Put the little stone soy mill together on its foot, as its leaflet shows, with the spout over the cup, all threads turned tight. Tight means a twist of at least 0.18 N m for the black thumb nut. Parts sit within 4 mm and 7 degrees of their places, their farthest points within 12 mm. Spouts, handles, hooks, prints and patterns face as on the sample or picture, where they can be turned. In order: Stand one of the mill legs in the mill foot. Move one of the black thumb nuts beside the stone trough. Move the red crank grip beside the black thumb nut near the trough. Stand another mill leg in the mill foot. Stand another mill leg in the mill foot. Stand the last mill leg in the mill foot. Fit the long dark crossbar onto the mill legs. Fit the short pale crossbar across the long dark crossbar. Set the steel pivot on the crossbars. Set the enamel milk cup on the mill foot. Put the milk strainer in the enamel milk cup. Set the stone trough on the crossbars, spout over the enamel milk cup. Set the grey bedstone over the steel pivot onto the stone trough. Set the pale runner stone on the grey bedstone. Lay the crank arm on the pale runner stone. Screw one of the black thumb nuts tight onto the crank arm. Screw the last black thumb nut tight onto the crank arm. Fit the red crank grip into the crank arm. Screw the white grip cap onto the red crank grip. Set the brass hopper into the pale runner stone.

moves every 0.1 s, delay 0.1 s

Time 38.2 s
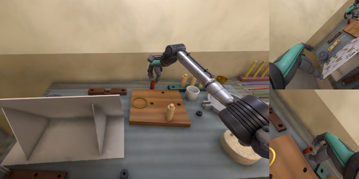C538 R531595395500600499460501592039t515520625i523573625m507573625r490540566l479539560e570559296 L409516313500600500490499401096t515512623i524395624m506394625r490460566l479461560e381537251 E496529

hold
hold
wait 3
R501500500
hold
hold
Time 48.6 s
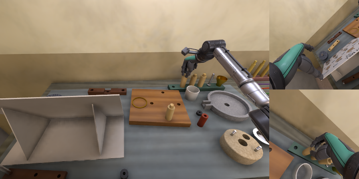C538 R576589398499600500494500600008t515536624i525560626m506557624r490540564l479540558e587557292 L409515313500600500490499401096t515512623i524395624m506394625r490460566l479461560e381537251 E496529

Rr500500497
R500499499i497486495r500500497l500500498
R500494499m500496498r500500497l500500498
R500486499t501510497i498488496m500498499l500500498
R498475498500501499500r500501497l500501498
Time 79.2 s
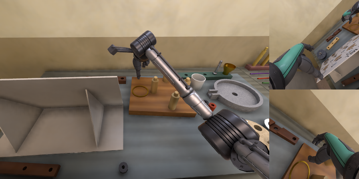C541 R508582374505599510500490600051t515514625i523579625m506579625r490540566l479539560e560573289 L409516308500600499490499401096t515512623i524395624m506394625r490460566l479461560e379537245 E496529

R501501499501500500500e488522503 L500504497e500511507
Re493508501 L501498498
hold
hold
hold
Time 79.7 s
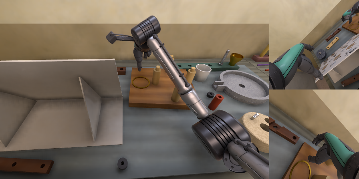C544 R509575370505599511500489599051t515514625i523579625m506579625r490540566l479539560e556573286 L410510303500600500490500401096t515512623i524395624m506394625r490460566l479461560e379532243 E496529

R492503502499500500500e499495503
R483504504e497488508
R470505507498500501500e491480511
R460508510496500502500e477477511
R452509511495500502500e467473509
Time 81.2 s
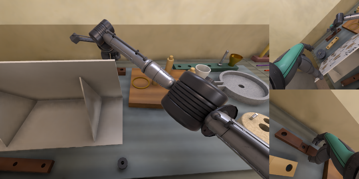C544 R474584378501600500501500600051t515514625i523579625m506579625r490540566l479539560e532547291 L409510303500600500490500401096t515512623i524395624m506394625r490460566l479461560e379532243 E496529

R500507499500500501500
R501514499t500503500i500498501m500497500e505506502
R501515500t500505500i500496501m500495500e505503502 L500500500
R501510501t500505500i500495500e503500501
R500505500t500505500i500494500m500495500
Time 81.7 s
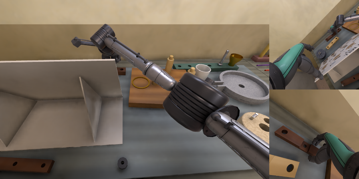C544 R474588378500600500501500600046t515516625i523578626m506577625r490540566l479539560e533548292 L409510303500600500490500401096t515512623i524395624m506394625r490460566l479461560e379532243 E496529

Rt500505500i500494500m500495500
R500500499t500504500i500495500m500495500
Rt500505500i500494500m501495500
Rt500501500i500498500m501500500
Rt501510498i500495499m500496499r500500499l500500499
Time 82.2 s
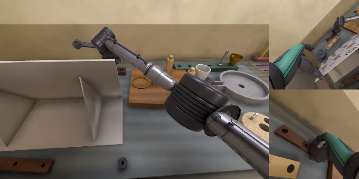C544 R474589378500600500501500600034t515521625i523570626m506570626r490540566l479539560e533548292 L409510303500600500490500401096t515512623i524395624m506394625r490460566l479461560e379532243 E496529

Rt501519495i499491497m499492497r500500497l500500497
Rt502526492i499488496m499488495l501500497
Rt502524493r500500497
Rt502525493i499486497m500488496r500500497l501501498
R500498500l501500498
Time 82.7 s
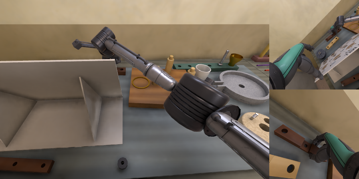C544 R474589378500600500501500600031t515524624i524569625m506569625r490540563l479539557e533548292 L409510303500600500490500401096t515512623i524395624m506394625r490460566l479461560e379532243 E496529

R502492499500499500500r500500497l500500498
R504485499500497500500r500500497l500500498e511492505
R512475497500493500500e527489510
R520468494500488500500t503525492i498487496r500501498l500501498e539491511
R527471492500484500500e545499509
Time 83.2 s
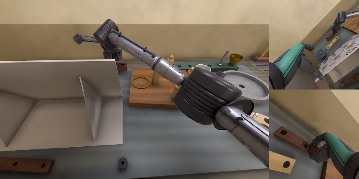C544 R477582377500600500494500600031t515524624i524569626m507569625r490540559l479540553e539546294 L409510303500600500490500401096t515512623i524395624m506394625r490460566l479461560e379532243 E496529

R530476492500482500500e545502505
R531481491499481500500r500501498l500501498
R531481491499480501500
R532482491499480501500
R532482491500480500500t503525493r499502499
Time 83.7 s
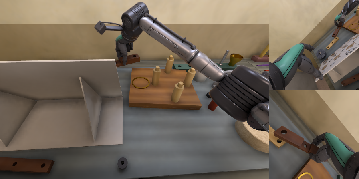C544 R492571372500600500461500592031t515524624i524569626m507569625r490541556l478541551e561546296 L409510303500600500490500401096t515512623i524395624m506394625r490460566l479461560e379532243 E496529

R532482491500480500500
R532482492499481500500
R532482492499481500500
R531482492500481500500
R531483491500481500500
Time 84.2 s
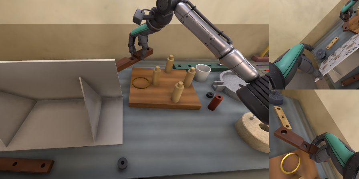C544 R509562368500600500432500573031t515523624i524569626m507569625r490543556l478542551e576546294 L409510303500600500490500401096t515512623i524395624m506394625r490460566l479461560e379532243 E496529

R531484491499481500500
R531487491499480500500
R531489492499480500500
R531493492499481500500
R531497492500481500500
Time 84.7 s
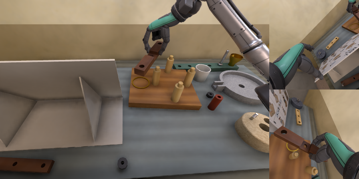C544 R524555364500600500412500547031t515523624i524569626m507569625r490543556l478542551e584545291 L409510303500600500490500401096t515512623i524395624m506394625r490460566l479461560e379532243 E496529

R531502491500481500500t504525492
R530504491499481500500
R526506493499484500500
R521505494500486500500e506497498
R515504495500490499500
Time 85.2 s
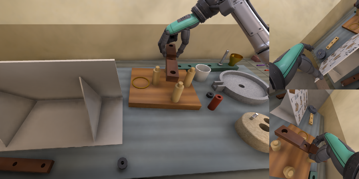C544 R540556359499600500401499514031t516524624i524569626m507569625r490543556l478542551e589545290 L409510303500600500490500401096t515512623i524395624m506394625r490460566l479461560e379532243 E496529

R510502497499494499500
R504500498
hold
R500499500500500500500
hold
hold
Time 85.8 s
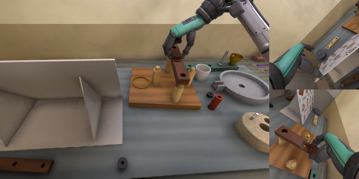C544 R544557358500600499400500506031t517524624i524569626m507569625r490543556l478542551e590544289 L409510303500600500490500401096t515512623i524395624m506394625r490460566l479461560e379532243 E496529

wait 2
R500504500497499500500
R500508501495497500500
R500508501
R500506500
R500505499
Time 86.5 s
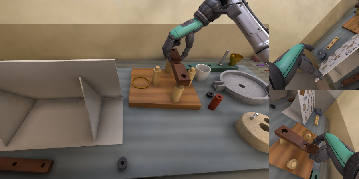C544 R544560358500600495400500503031t517524624i524569626m507569625r490543556l478542551e588543290 L409510303500600500490500401096t515512623i524395624m506394625r490460566l479461560e379532243 E496529

R500504499
R500506499
R500508499t501525493
R500507499
R500505499
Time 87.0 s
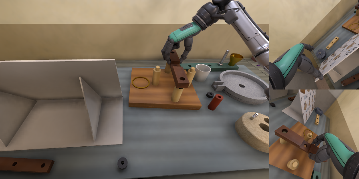C544 R544563358500600495400500503031t516524624i524569626m507569625r490543556l478542551e588545290 L409510303500600500490500401096t515512623i524395624m506394625r490460566l479461560e379532243 E496529

R500503500
R500501500
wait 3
Rt501513497i499493498m500494498
R500500500t501500500i500499500m500499500
Rt500499500i500501500m500501500
R500499500t500499500i500502500m500502500
R500494499t500499500i500502500m500502500
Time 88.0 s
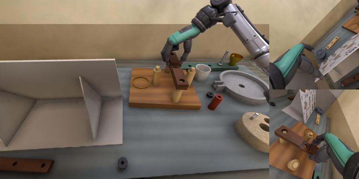C544 R544564358500600495400500503034t516521625i524570626m507570625r490543556l478542551e589546289 L409510303500600500490500401096t515512623i524395624m506394625r490460566l479461560e379532243 E496529

R500488499t500498500i500503500m500503500
R500480500t499492500i500508500m500508500r500499504l500499503
R500477500t499493500
R500480500t499495500r500498507l501498506
R500486500l500499503
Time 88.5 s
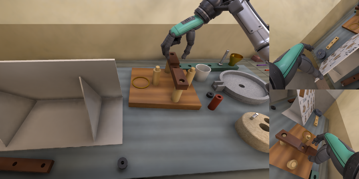C544 R543556358500600495400500503049t515514625i524578626m507578625r490542559l478541553e587542291 L409510303500600500490500401096t515512623i524395624m506394625r490460566l479461560e379532243 E496529

Rr500500504
Rr500500502l500500502
Rt500501500r500500502
hold
Rr500500502l501500502 B500499500
Rr500499501 B500491500
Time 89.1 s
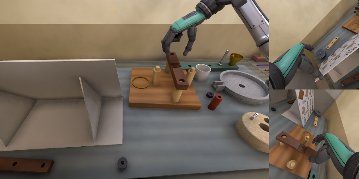C544 R543554358500600495400500503050t515514625i524579626m507579625r490541565l478539558e586540291 L409510303500600500490500401096t515512623i524395624m506394625r490460566l479461560e379532243 E496529

R501499500 B500479500
R504500500500500501500 B500471500
B500474500
B500486500
R495498499
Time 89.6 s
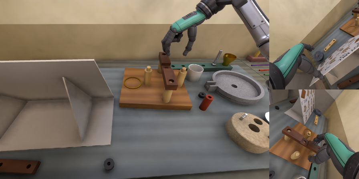C544 R544554358499600495400499503050t515514625i524579626m507579625r490540566l479539559e585540291 L409510303499600500490500401096t515512623i524395624m506394625r490460566l479461560e378532243 E496529

hold
hold
hold
hold
hold
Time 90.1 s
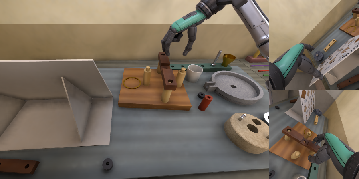C544 R543554358499600495400499503050t515514625i524579626m507579625r490540566l479539559e587540291 L409510303500600500490500401096t515512623i524395624m506394625r490460566l479461560e380532243 E496529

hold
hold
hold
hold
R501495499 L501495499e500497499
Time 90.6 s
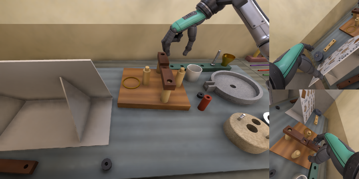C544 R544554358499600495400499503050t515514625i524579626m507579625r490540566l479539559e587540291 L409510303500600500490500401096t515512623i524395624m506394625r490460566l479461560e379532243 E496529

R500485499501500500500e490494499 L500487497501500500500e500488496
R500475498e483487499 L500478496e502480496
R500473498e481480498 L500474497e504477500
R500477499e483477497 L500476499e505479502
R500482501e484477497 L500481502e504481500
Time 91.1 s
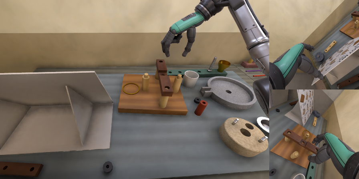C542 R543552361499600496400499503050t515514625i524579626m507579625r490540566l479539559e581542294 L409509306500600501490501401096t515512623i524395624m506394625r490460566l479461560e380532246 E496529

R500489502e486479496 L500488503499500500500e502483495
R500498502499500500500e489488497 L500496503e500490494
Re494497499
L500502501
hold
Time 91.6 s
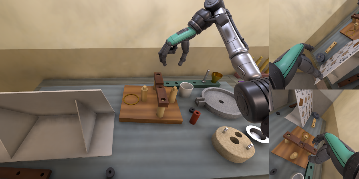C539 R543559367499600494400499503050t515514625i524579626m507579625r490540566l479539559e574545298 L409515311500600500490500401096t515512623i524395624m506394625r490460566l479461560e381536250 E496529

hold
R494500499500503500500
R487504498499506500500
R476510499497510500500
R467515500495514500500
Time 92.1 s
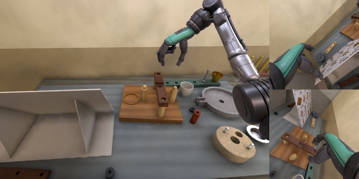C539 R541558366499600494400499505050t515514625i524579626m507579625r490540566l479539559e574547298 L409514311500600500490500401096t515512623i524395624m506394625r490460566l479461560e381536249 E496529

R460518500495517500500
R456518500495518501500
R455519499495519502500
R455519499495519502500
R455519499495519502500e491513496
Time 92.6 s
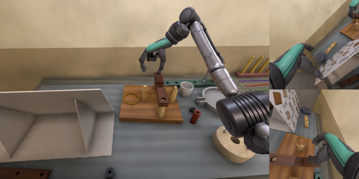C539 R520568366495599485407501536050t515514625i524579626m507579625r490540566l479539559e567557296 L409514311500600500490500401096t515512623i524395624m506394625r490460566l479461560e381536249 E496529

R455519499495519502500e491510497
R455520499495519503500
R455520499495519504500
R455519499496519504500
R456519499496519504500
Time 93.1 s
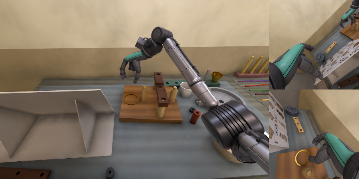C539 R495579366485597479424503565050t515514625i524579626m507579625r490540566l479539559e560564294 L409515311500600500490500401096t515512623i524395624m506394625r490460566l479461560e380536249 E496529

R456520498496519504500
R456520498497519505500
R456519498497519505500
R455519498497519505500e482501497
R455519498497519505500e487494501
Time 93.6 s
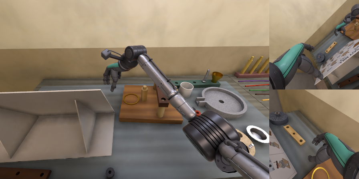C539 R472590365471593480451504587050t515514625i524579626m507579625r490540566l479539559e548570291 L409514311500600500490500401096t515512623i524395624m506394625r490460566l479461560e381536249 E496529

R458519498498518505500e487490503
R463517498498516505500e486489502
R469513499499514504500e486489502
R478510499500510503500e488492501
R487506499500506502500e492495500
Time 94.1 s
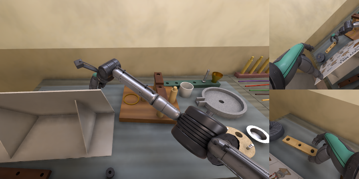C539 R452599365459590486477505597050t515514625i524579626m507579625r490540566l479539559e540566292 L409515311500600500490500401096t515512623i524395624m506394625r490460566l479461560e381536249 E496529

R494502500500503501500e496497500
hold
hold
hold
hold
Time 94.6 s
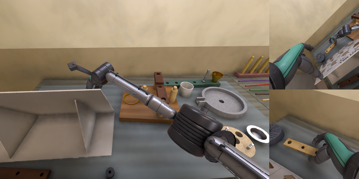C539 R446601365456589489485504599050t515514625i524579626m507579625r490540566l479539559e538564292 L409514311500600500490500401096t515512623i524395624m506394625r490460566l479461560e381536249 E496529

hold
R500509500e501499500
R499517500t500503500i500497500m500497500e501499500
R500517500t500505500i500495500m500495500e501499501
R500511500t500505500i500494500e501500501
R501505500t500505500i500494500m500495500e501500500
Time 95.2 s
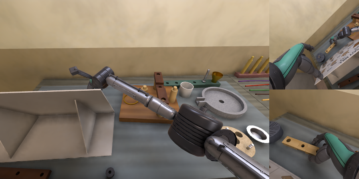C539 R446606365456589489485504599045t515516625i524577626m507577625r490540566l479539559e538564292 L409514311500600500490500401096t515512623i524395624m506394625r490460566l479461560e381536249 E496529

Rt500505500i500494500m500495500e501500500
R500500499t500504500i500494500m499495500
Rt500505500i500494500m500495500
Rt500500499i500499500m500495500
Rt500506499i499496499m500498499
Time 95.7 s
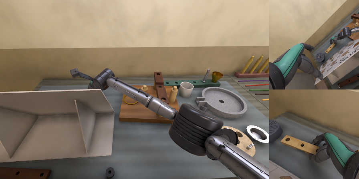C539 R446607365456589490485504599033t515521625i524569626m507570625r490540566l479539559e538564292 L409514311500600500490500401096t515512623i524395624m506394625r490460566l479461560e381536249 E496529

Rt501517496i498491498m499494498r500501498l500500498
Rt502528492i498487496m499490496r500500497
Rt503529491i498486496m499489496l501500497
Ri498485495m500488495r500500497
R500499500r500500497l501501498
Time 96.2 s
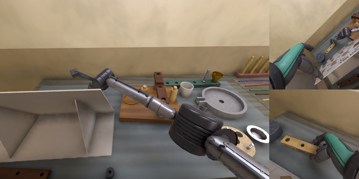C539 R446607365456589490485504599031t515523624i523568626m506569625r490540563l479539557e538564292 L409514311500600500490500401096t515512623i524395624m506394625r490460566l479461560e381536249 E496529

R500493500l500500498e503494503
R500485500t502520495i499489497m499491497r500500497l500500498e506487506
R501471500l500500498e508477510
R501460499m499492498r500501497l500501498e509470511
R505453499t502523494i499488497m500491497l500501498
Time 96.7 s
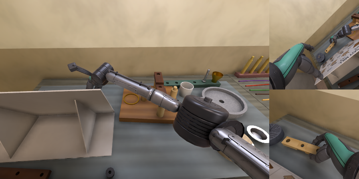C539 R446599365456589490485504599031t515523624i523568625m506569625r490540559l479540554e540559294 L409514311500600500490500401096t515512623i524395624m506394625r490460566l479461560e381536249 E496529

R510453498t503526492i499486496m500489496r500501498l500501498
R524461498500501500500t503528491i499485496m500488496r500501498
R537470498500502500500i498485496l500501499
R548479497499503500500r500501499
R552482496499503501500r499502499e549499500
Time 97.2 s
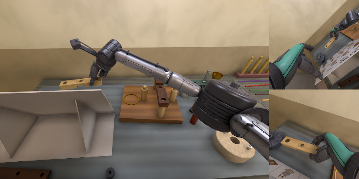C539 R458579364456589491487504599031t515523624i524568626m507569625r490541556l478542551e552550298 L409515311500600500490500401096t515512623i524395624m506394625r490460566l479461560e381536249 E496529

R553484496499502500500e549498497
R553484496500502500500e547498494
R553485496499503500500e544498491
R553484496499503500500e542497488
R553484496499503500500e540496486
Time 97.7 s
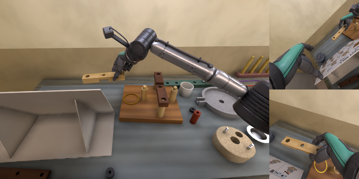C539 R485571362455589493493504600031t515523624i524568626m507569625r490543556l478542551e577549296 L409514311500600500490500401096t515512623i524395624m506394625r490460566l479461560e381536249 E496529

R553485496500503500500e539496484
R553485496500503500500e537496482
R553485496499502500500e535495481
R553484496499502500500e533494479
R553484497499503500500e531493478
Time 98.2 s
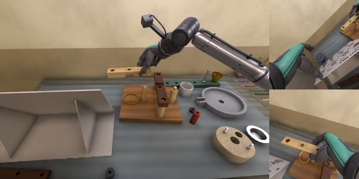C539 R513563360454589495498504600031t515523624i524568626m507569625r490543556l478542551e597547288 L409514311500600500490500401096t515512623i524395624m506394625r490460566l479461560e380536249 E496529

R552484497500503500500
R551486496500503500500
R546490496
R538499497499502499500
R526515498
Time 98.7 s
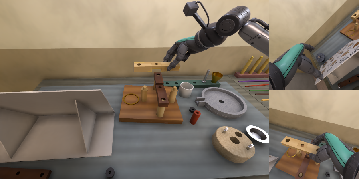C539 R539556358454589498503504600031t515523624i524568626m507569625r490543556l478542551e612544276 L409515311500600500490500401096t515512623i524395624m506394625r490460566l479461560e380536249 E496529

R515528499500501500500
R507536499
R502535500
R500526500
R500516499
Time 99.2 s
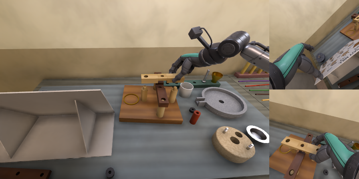C539 R545572358454589498504505600031t515523624i524568626m507569625r490543556l478542551e617548269 L409515311500600500490500401096t515512623i524395624m506394625r490460566l479461560e380536249 E496529

R500507499
hold
hold
Rt504527491m499487495
hold
hold
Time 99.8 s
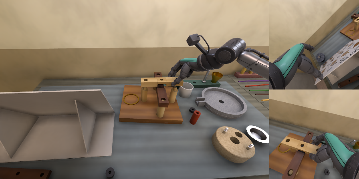C539 R545574357455589498504504600031t515523624i524568626m507569625r490543556l478542551e617549268 L409515311500600500490500401096t515512623i524395624m506394625r490460566l479461560e380536249 E496529

hold
R500503499501501503500
R500506499501502505500
R501506498501501504500
R501503498
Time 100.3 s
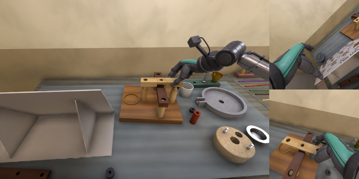C539 R544576357452587499506504600030t516523624i524569626m506569625r490543556l478542551e618550267 L409515311500600500490500401096t515512623i524395624m506394625r490460566l479461560e381536249 E496529

R500502500500500501500
R500502501
R500502501
R500502499e501497500
R500502499
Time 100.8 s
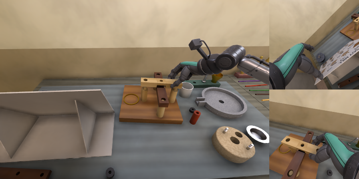C539 R545577357450586500506504600031t516523624i524568626m506569625r490543556l478542551e618550266 L409515311500600500490500401096t515512623i524395624m506394625r490460566l479461560e381536249 E496529

R500502500
R500502500
R500502500
hold
hold
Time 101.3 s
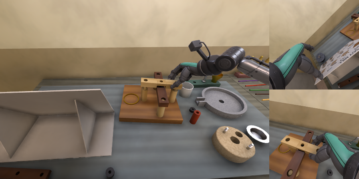C539 R545578357450586500506503600031t516523624i524568626m506569625r490543556l478542551e619549265 L409514311500600500490500401096t515512623i524395624m506394625r490460566l479461560e380536249 E496529

hold
hold
hold
R499499500501500497500t502527492m499488496
R499498500501499495500
R499498500501499496500
